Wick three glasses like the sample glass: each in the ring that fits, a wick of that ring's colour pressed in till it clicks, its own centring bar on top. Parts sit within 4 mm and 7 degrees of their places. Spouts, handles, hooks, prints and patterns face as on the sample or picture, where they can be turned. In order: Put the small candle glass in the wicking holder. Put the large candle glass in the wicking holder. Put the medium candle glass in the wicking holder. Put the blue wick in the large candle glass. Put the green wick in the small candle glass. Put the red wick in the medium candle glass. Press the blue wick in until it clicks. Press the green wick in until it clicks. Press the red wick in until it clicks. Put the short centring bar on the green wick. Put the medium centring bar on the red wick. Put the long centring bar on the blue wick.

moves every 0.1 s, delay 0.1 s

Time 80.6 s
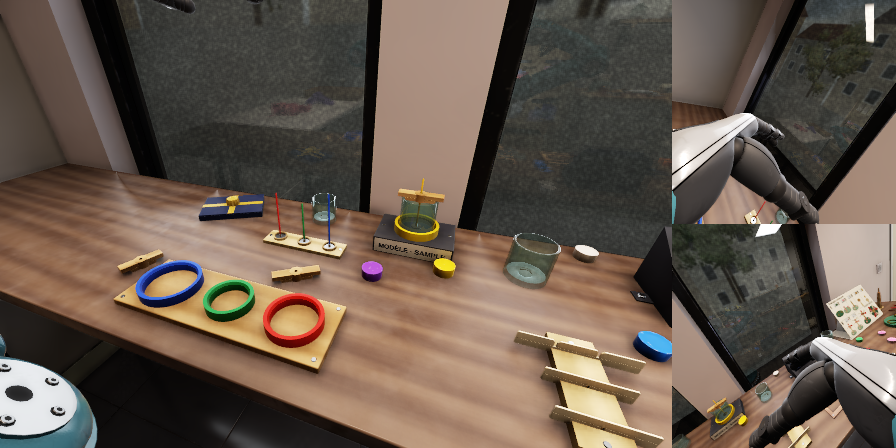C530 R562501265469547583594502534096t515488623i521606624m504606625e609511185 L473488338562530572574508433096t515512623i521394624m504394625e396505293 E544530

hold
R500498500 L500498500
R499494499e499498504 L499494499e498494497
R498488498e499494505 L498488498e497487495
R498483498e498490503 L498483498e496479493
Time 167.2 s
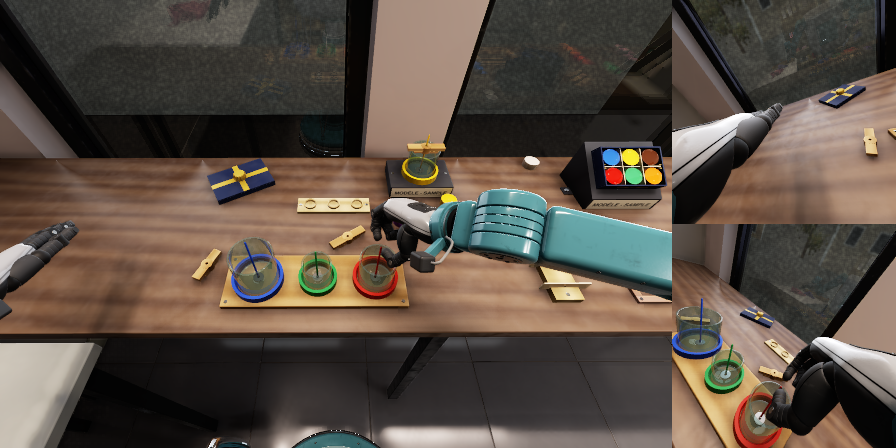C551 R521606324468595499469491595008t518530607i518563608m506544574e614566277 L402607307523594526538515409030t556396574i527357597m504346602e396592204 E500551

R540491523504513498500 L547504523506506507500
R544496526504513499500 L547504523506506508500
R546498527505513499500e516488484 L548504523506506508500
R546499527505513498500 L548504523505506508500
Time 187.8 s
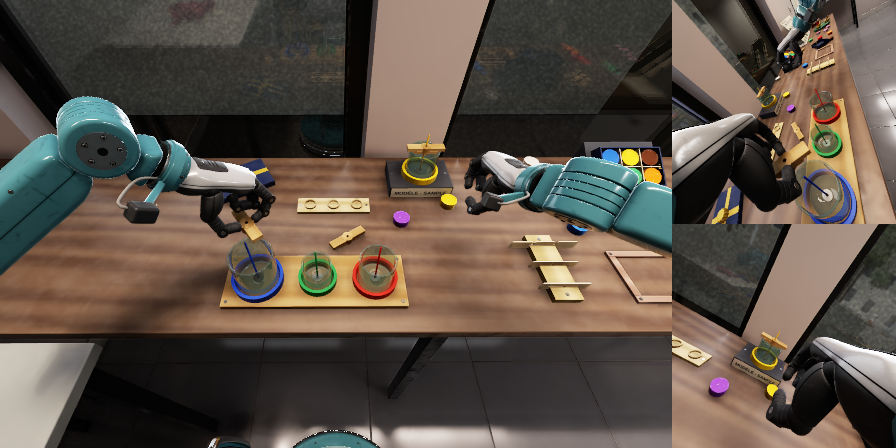C551 R562601348479595525511477597008t518530607i518563608m506544574e626559265 L467595326509599490423501436008t518470606i518437608m506455563e391573273 E500551

L518501497500481500500
L518502497500481500500
L519502496501481499500
L520502496501481499500
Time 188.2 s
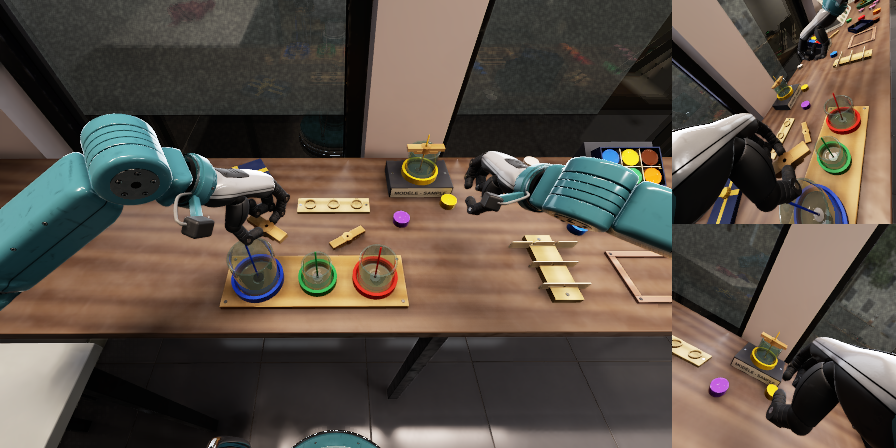C551 R562601348479595525511477597008t518530607i518563608m506544574e626559265 L474596325512599493441501420008t518470606i518437608m506455563e396577276 E500551

L520502497500481500500
L519503497500481500500
L518504497500481500500e527509511
L516506497500480500500e527508509
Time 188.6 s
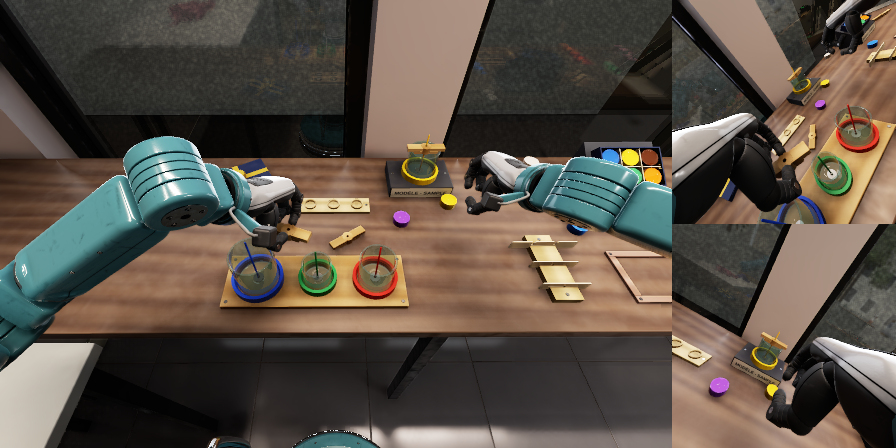C551 R562601348479595525511477597008t518530607i518563608m506544574e626559265 L482597323514599497465502406008t518470606i518437608m506455563e407582280 E500551

L514507498500481500500
L511507498500484500500
L508508498500488500500
L507514499500494500500
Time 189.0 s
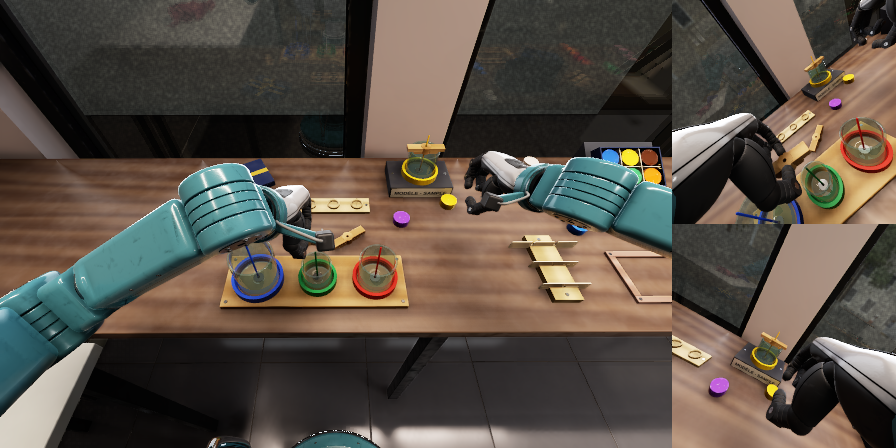C551 R562601348479595525511477597008t518530607i518563608m506544574e626559265 L489600322514599501496502400008t518470606i518437608m506455563e417586282 E500551

L507519499
L505514499500500500500
hold
hold
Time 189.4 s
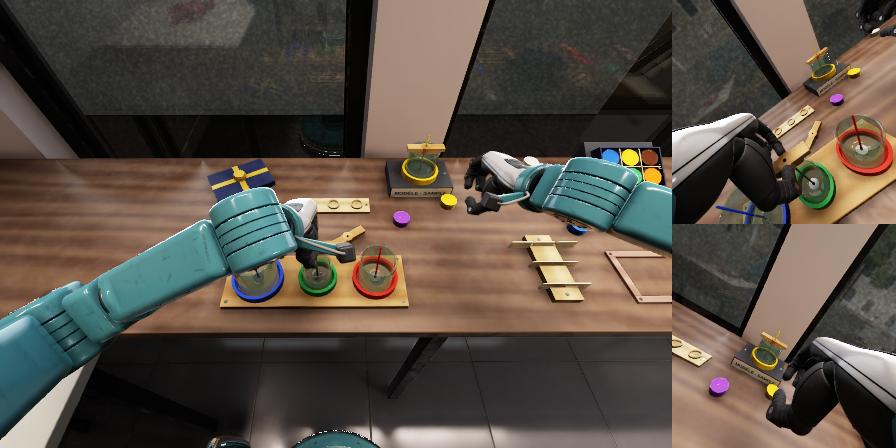C551 R562601348479595525511477597008t518530607i518563608m506544574e626559265 L492606322514599502501502400008t518470606i518437608m506455563e420589281 E500551

hold
hold
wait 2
L500505502499500500500
L499510502498500500500
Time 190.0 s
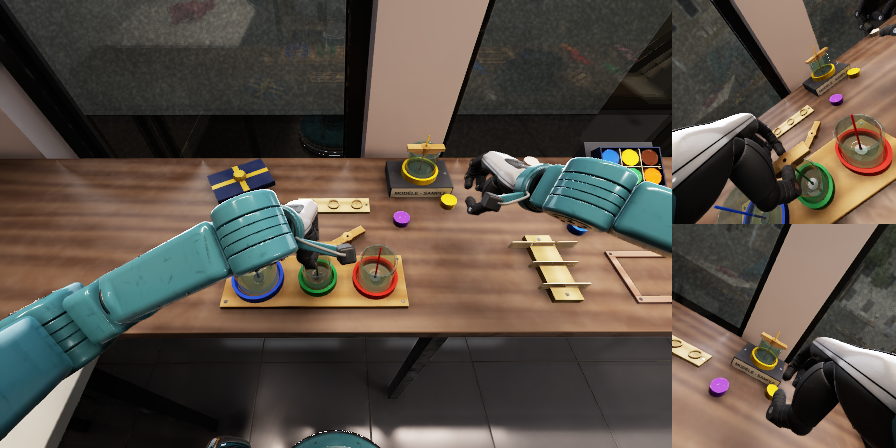C551 R562601348479595525511477597008t518530607i518563608m506544574e626559265 L492606322514599502501502400008t518470606i518437608m506455563e420589281 E500551

L499512501
L500513500
L500517500
L500520500
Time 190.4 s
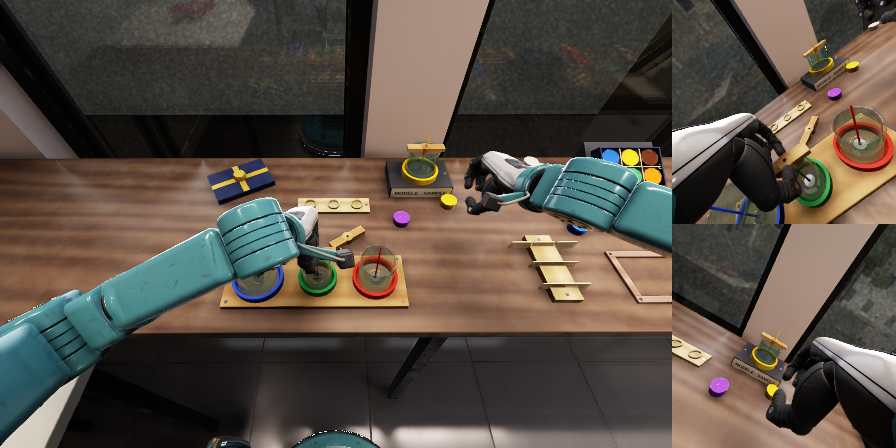C551 R562601348479595525511477597008t518530607i518563608m506544574e626559265 L492612322514599500501500400008t518470606i518437608m506455563e420590279 E500551

L500517500
L500513500
hold
L500502500
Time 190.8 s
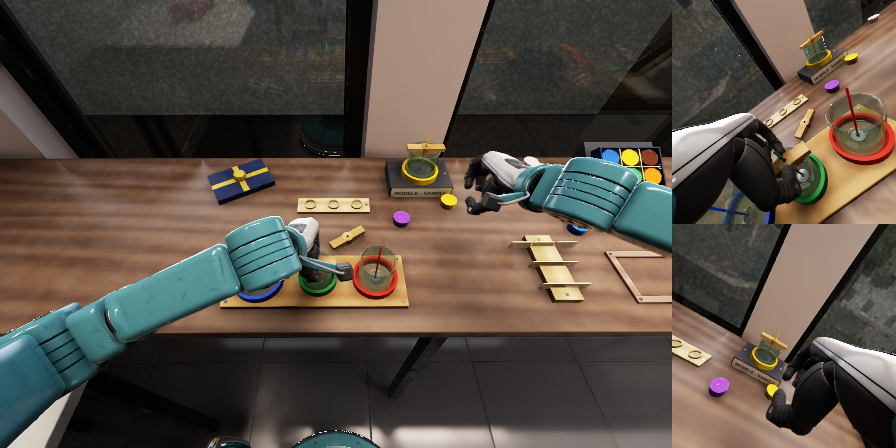C551 R562601348479595525511477597008t518530607i518563608m506544574e626559265 L492618322514599500501500400008t518470606i518437608m506455563e419593276 E500551

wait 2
Lt500498499i500504498
L500500500t500500499i500501500
Lt500501500i500499500
Lt500502500i500498500
L500499500t500503501i500497500
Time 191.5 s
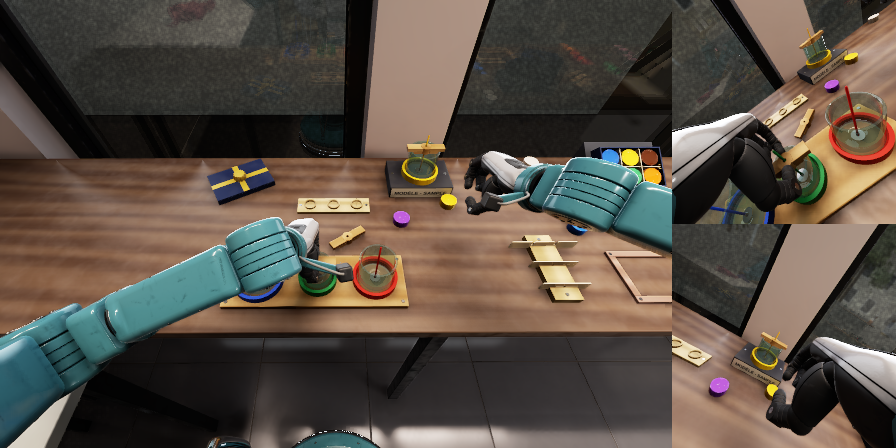C551 R562601348479595525511477597008t518530607i518563608m506544574e626559265 L492618322514599500501500400010t518471606i518436608m506455563e419593276 E500551

Lt500504501i500497500
Lt499505501i499494500m500501504
Lt499504500m500500506
Lt499502499i499497500m500500506
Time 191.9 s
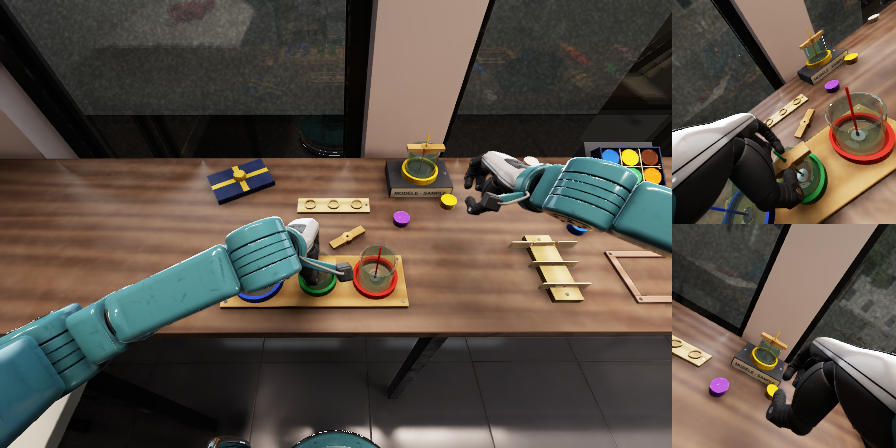C551 R562601348479595525511477597008t518530607i518563608m506544574e626559265 L492618322514599500501500400017t517476607i518431608m506456565e419593276 E500551

Lm500500506
Lm500501505
hold
Lm500500502
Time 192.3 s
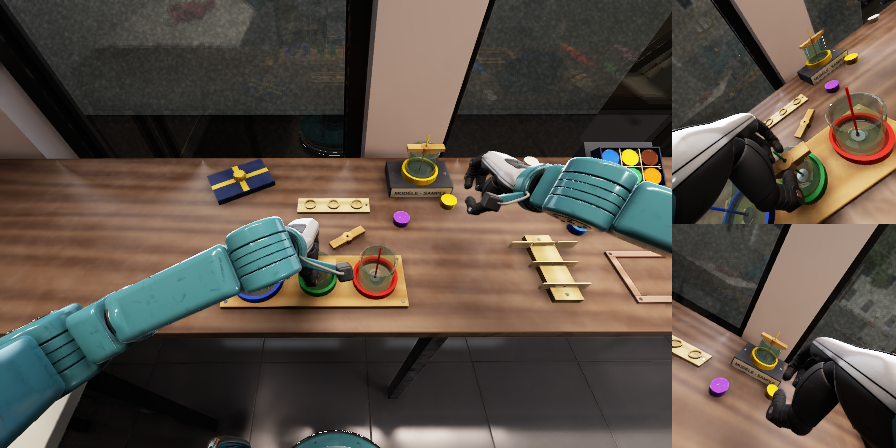C551 R562601348479595525511477597008t518530607i518563608m506544574e626559265 L492618322514599500501500400019t517477606i517429608m506457573e419593276 E500551

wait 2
R490500494499497500500 L500488500500501500500e498494507
R479499488497493501500 L499474501501503499500
R468498482496490502500t500501500i500499500 L498462504504507497500
R462498478496488502500 L497456508507510496500
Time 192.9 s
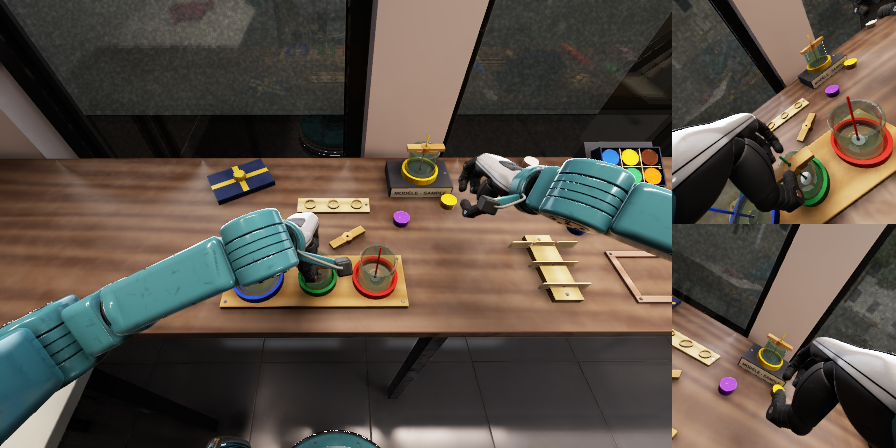C551 R559601346478595523508478597008t518530607i518563608m506544574e625559266 L492614322515599500500501400019t517477606i517429608m506456574e418590278 E500551

R459499476495486502500 L496454513508511495500
R459499477495486502500 L495454518508511495500
R459499477495487502500 L495457522508511495500
R459499476495488502500e486504518 L494460524507510496500e486478510
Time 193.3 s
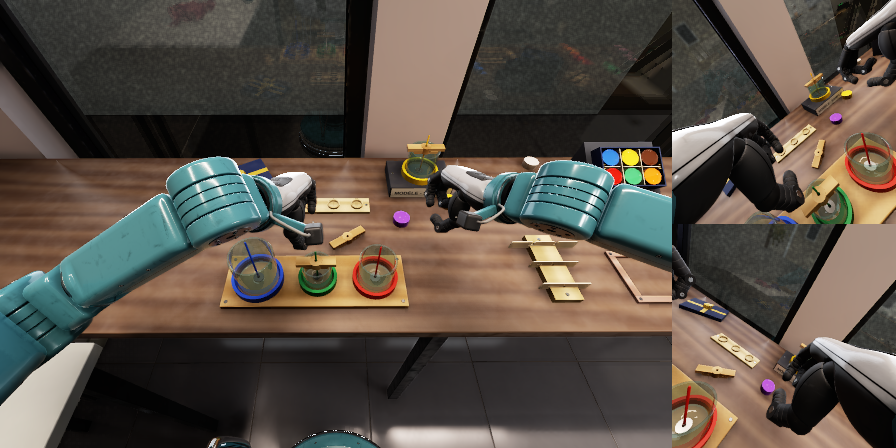C551 R540600335471595511488485598007t518531607i518563608m506544574e622561270 L491593328522597509484512402019t517477606i517429608m506456574e413584282 E500551

R461501477495488501500 L494467521506508496500
R464504480496489502500 L495476516505506497500
R475507486497492502500 L498488509503504498500
R487508492498495501500 L500496503
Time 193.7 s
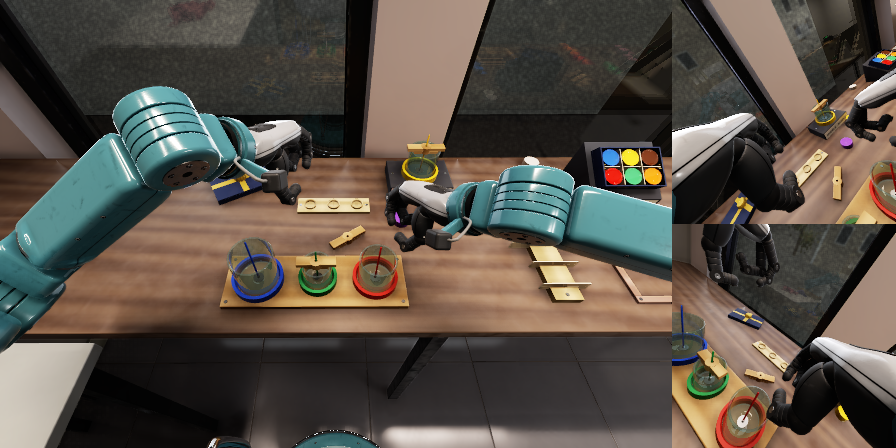C551 R524601325469595499471491595007t518531607i518563608m506544574e615564277 L489579337529595514473522406019t517477606i517429608m506456574e408576286 E500551

R496505497499497500500 L501500500500500500500
R499502500 L500500500
hold
R500500500
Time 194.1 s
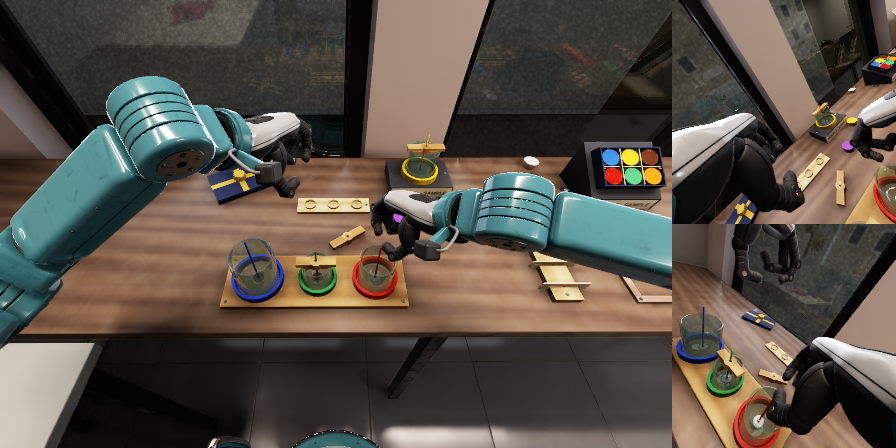C551 R520603323468595496466493594007t518531607i518563608m506544574e613565278 L489578338529594515472523407019t517477606i517429608m506456574e408576286 E500551

hold
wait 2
R500508500
R499515499
R499518499
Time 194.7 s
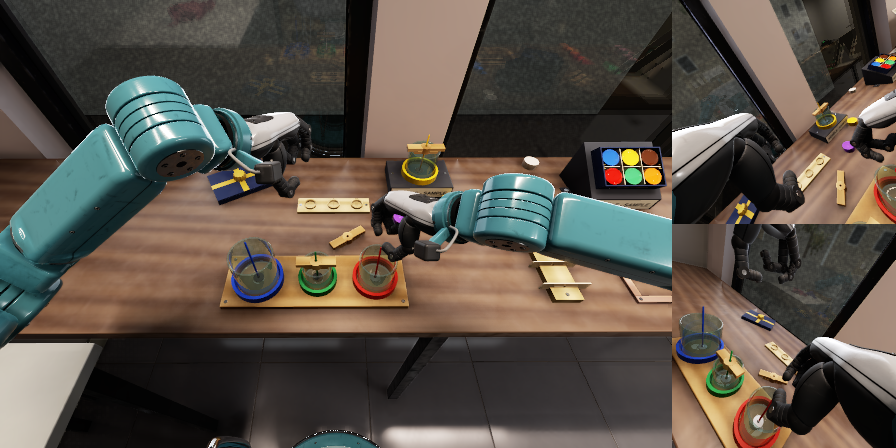C551 R520604323468595496466493594007t518531607i518563608m506544574e613566278 L489578338529594515472523407019t517477606i517429608m506456574e408576286 E500551

R500516500
R500510500
hold
R500500500
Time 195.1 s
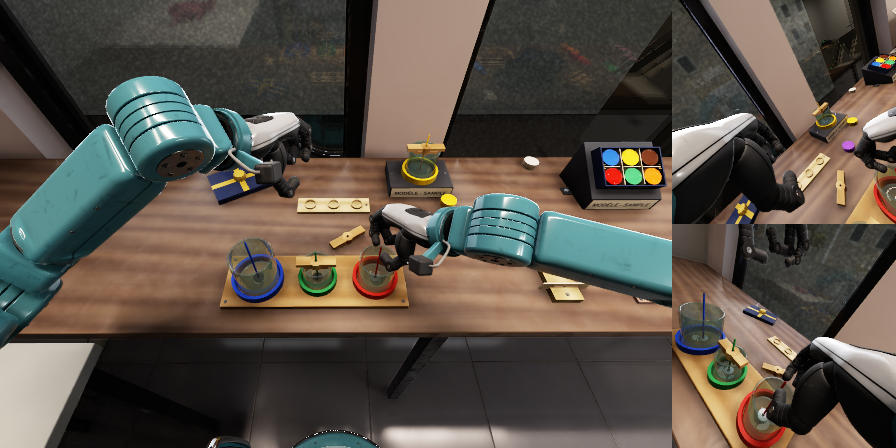C551 R520610323468595496466493594007t518531607i518563608m506544574e613569277 L489578338529594515472523407019t517477606i517429608m506456574e408576286 E500551

Rt500502500i500497500
Rt500504500i501495500
Rt500504500i501495500
Rt500504500i501495500
Ri500495500
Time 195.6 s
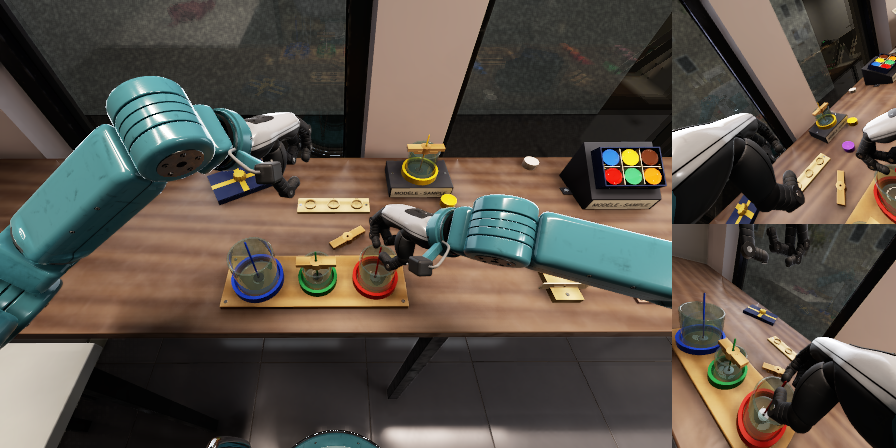C551 R520610323468595496466493594002t518534607i519559608m506544574e613569277 L489578338529594515472523407019t517477606i517429608m506456574e408576286 E500551

Ri500495500
Rt500497500i501495500
Rt500499499i500499499
Rt500504497i501496497m500500497
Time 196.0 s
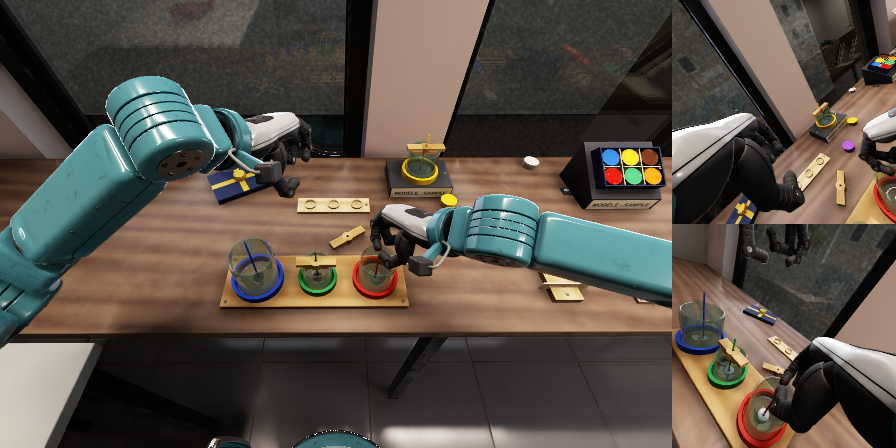C551 R520610323468595496466493594000t518535607i519553608m506544574e613569277 L489578338529594515472523407019t517477606i517429608m506456574e408576286 E500551

hold
Rm500500497
Rm500500497
Ri500497499m500500497
Rm500500497
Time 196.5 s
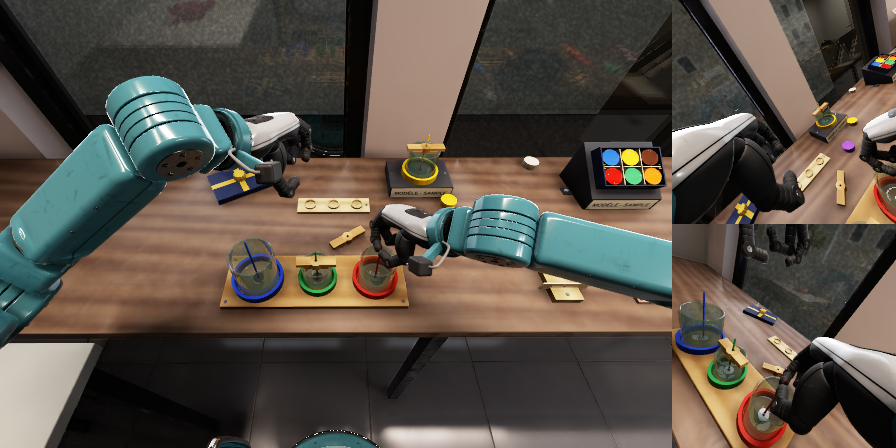C551 R520610323468595496466493594000t518537605i520551607m507544571e613569277 L489578338529594515472523407019t517477606i517429608m506456574e408576286 E500551

R500498500t500503499m500500497
R500497500t501504499m500500497
R500496500
R500496500i501496498m500500497
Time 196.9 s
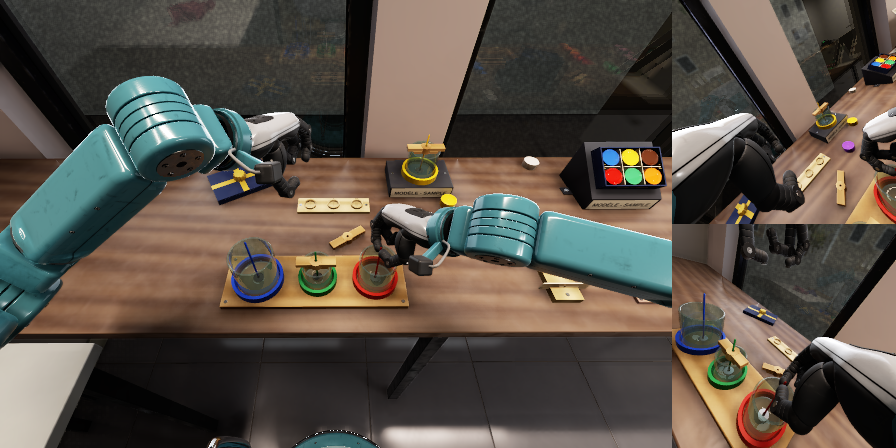C551 R520610323468595496466493594000t517537606i519551607m507544566e613569277 L489578338529594515472523407019t517477606i517429608m506456574e408576286 E500551

R500497500
hold
hold
Rt500505498m500501499
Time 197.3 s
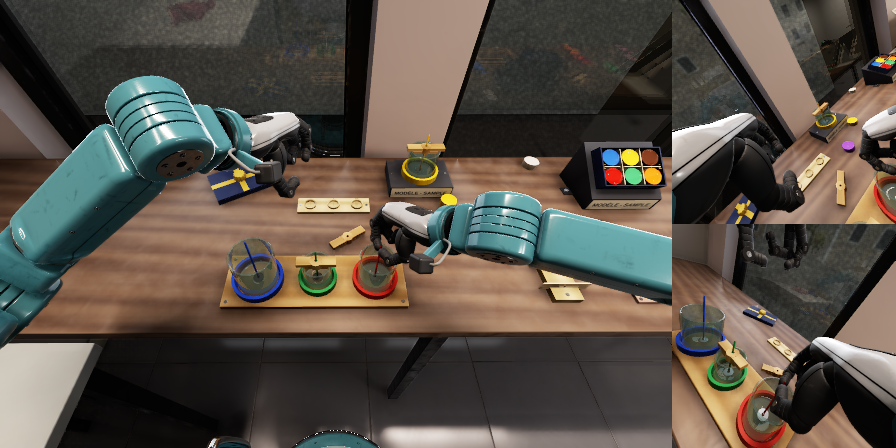C551 R520609323468595496466493594000t518537606i520551608m507544564e613568277 L489578338529594515472523407019t517477606i517429608m506456574e408576286 E500551

hold
hold
R500501500
R500503500
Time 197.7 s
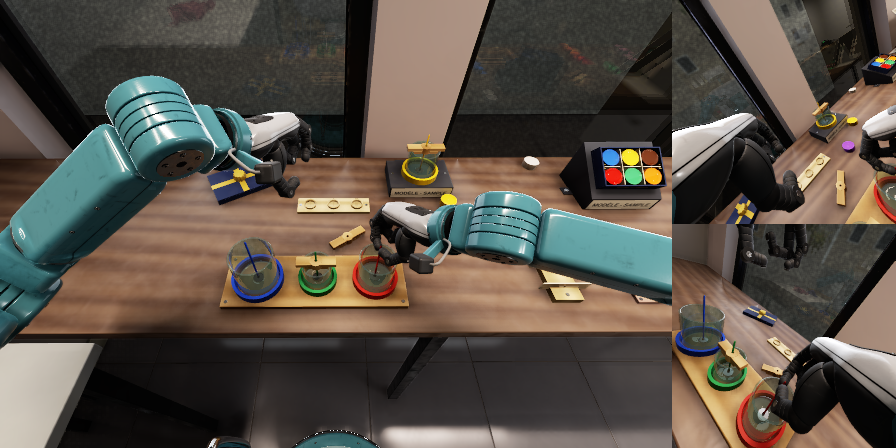C551 R520609323468595496466493594000t517537606i520551608m507545563e613568277 L489578338529594515472523407019t517477606i517429608m506456574e408576286 E500551

R500503500
R500502500
hold
hold
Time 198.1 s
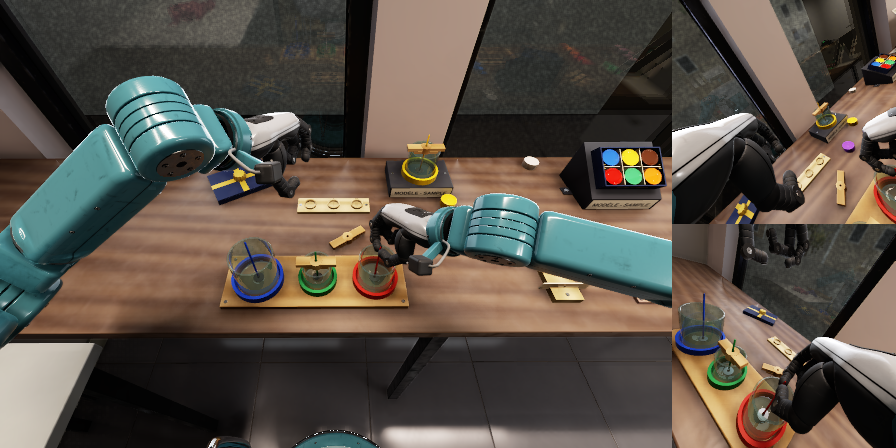C551 R520610323468595496466493594000t517537606i520551608m507545563e613569277 L489578338529594515472523407019t517477606i517429608m506456574e408576286 E500551

hold
hold
R500501499
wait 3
Rt501502499i500498498
Rt500499500i500499500
Ri500501500
Rt500498500i500502500
Rt500498500i500502500
Rt500497500i500503500
Rt500492502i499511500m500499504
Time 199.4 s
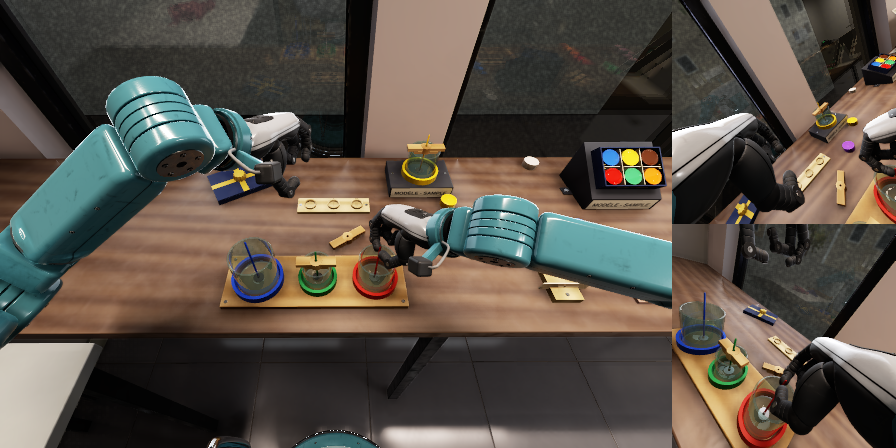C551 R520610323468595496466493594000t517536606i519554608m507545563e613569277 L489578338529594515472523407019t517477606i517429608m506456574e408576286 E500551

Rt500494501m500499506
Rt500497500i498507500m500500506
Ri499502500m500500506
Rm500500505
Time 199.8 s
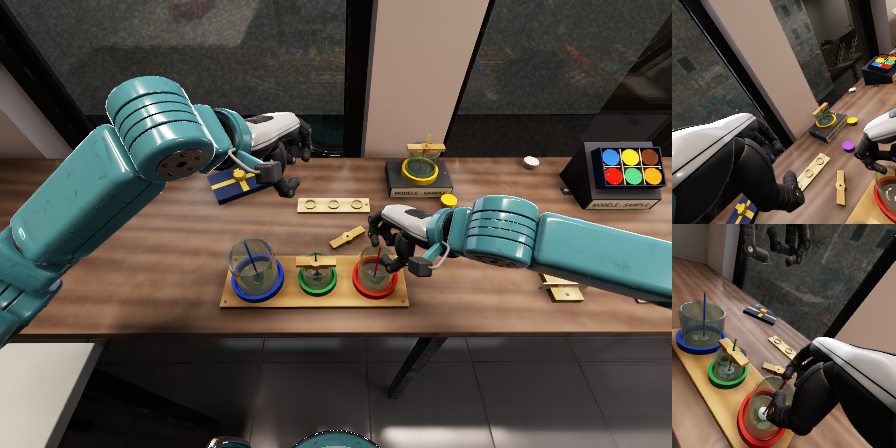C551 R520610323468595496466493594009t517530607i518564608m507544568e613569277 L489578338529594515472523407019t517477606i517429608m506456574e408576286 E500551

Rm500499504
hold
hold
R499490502499498500500t499494501i499505500
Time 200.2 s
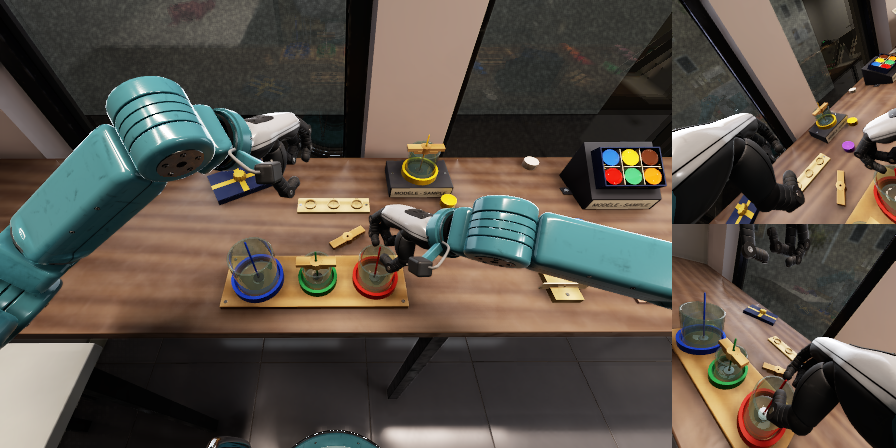C551 R520610323468595496466493594009t517530607i518564608m507543573e613569277 L489578338529594515472523407019t517477606i517429608m506456574e408576286 E500551

R498481506499496500500t499493500i499506500
R494482518498493499500m499500501
R490489530497490499500i500503500e486484523
R486497540497489499500t500499500
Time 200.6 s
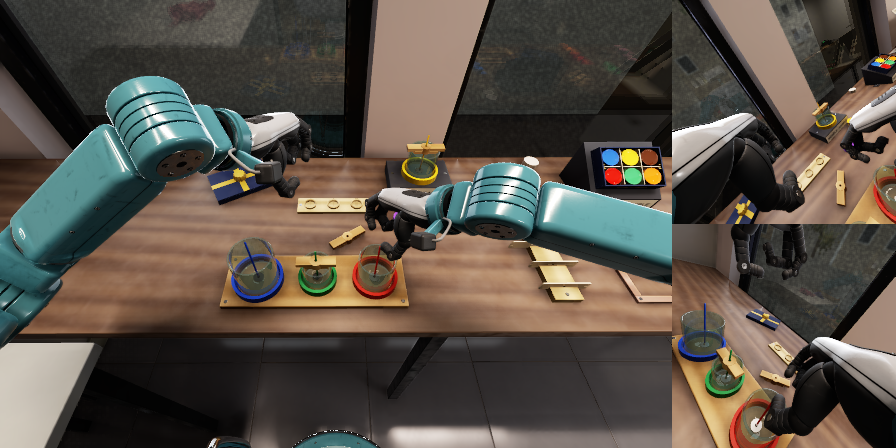C551 R518604328469595491459495591018t516524607i517570608m506543574e612565280 L489578338529594515472523407019t517477606i517429608m506456574e408576286 E500551

R486506544497490499500 L500500500
R487518540498491499500
R489530533498493499500
R492540523499496500500
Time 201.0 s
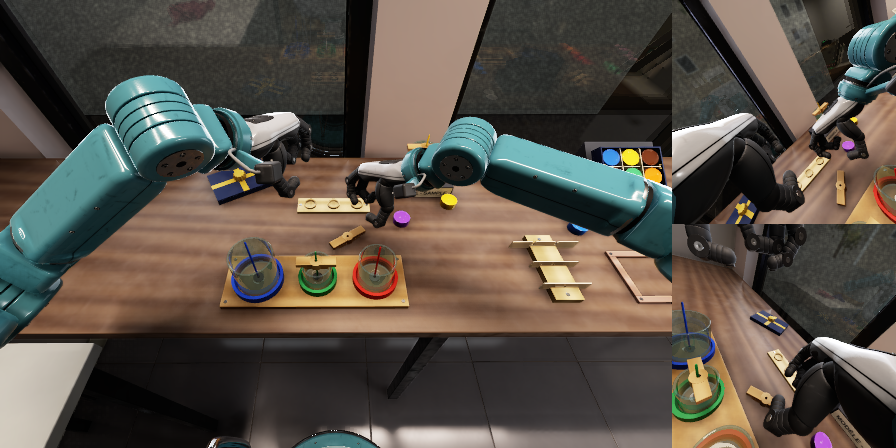C551 R512609345473595483446500584019t517523607i517571608m506543574e601562290 L489578338529594515472523407019t517477606i517429608m506456574e408576286 E500551

R496544514
R499539506
R500530502
R500516500
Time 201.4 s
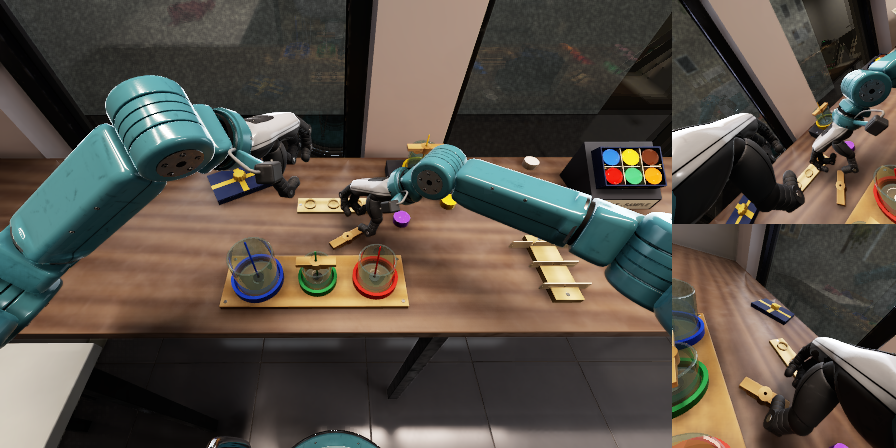C551 R511625350473594481444501583019t517523607i517571608m506543574e592569292 L489578338529594515472523407019t517477606i517429608m506456574e408576286 E500551

R500505500
hold
hold
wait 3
R500507500
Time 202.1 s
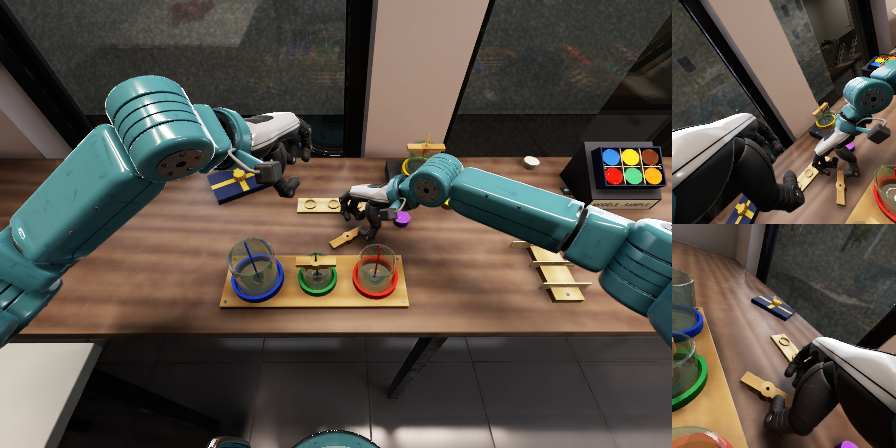C551 R511628350473594482444500583019t517523607i517571608m506543574e591571291 L489578338529594515472523407019t517477606i517429608m506456574e408576286 E500551

R499513499t501503500i500497500
R499516499t500502499i500498499m500500499e496503500
R500514500t500504499i500496499m501500497
R500508501t500499500i500499500m501500500
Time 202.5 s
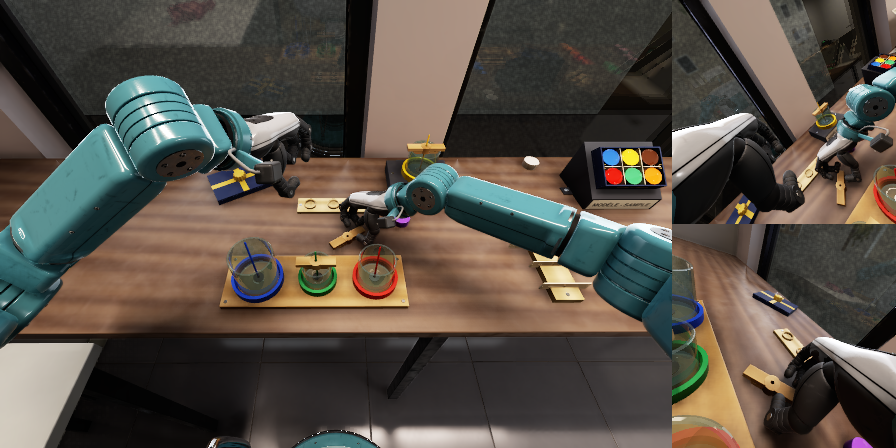C551 R510633350473595481444500583016t517525606i517569607m506543574e590573291 L489578338529594515472523407019t517477606i517429608m506456574e408576286 E500551

Rt500501500i500498500m501500500
Ri500500501m500500502
Ri500498500m499500500
Rt501503499i501496499m499500498
Rt501504500i501495500m500500501
